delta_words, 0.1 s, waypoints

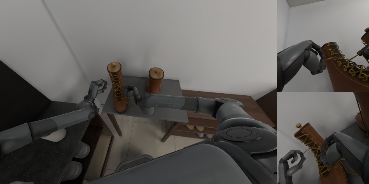R -106 487 429, -95 18 25, 27 4 96, 0, tips 17 39 108, 24 51 109, 6 44 68, -13 41 61. L -226 455 468, 56 23 80, -1 96 -27, 0, tips 17 -39 107, 24 -50 109, 6 -44 66, -13 -42 58. Base. Camera 629, 0 76 65, 100 0 0

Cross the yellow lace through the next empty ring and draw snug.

R right 3 up 1 near 4 tipaway 0t501503499i500497498m500500499r500500499 L right 1 tipaway 0t501496498i500504497m500500500r500502501 B500500500
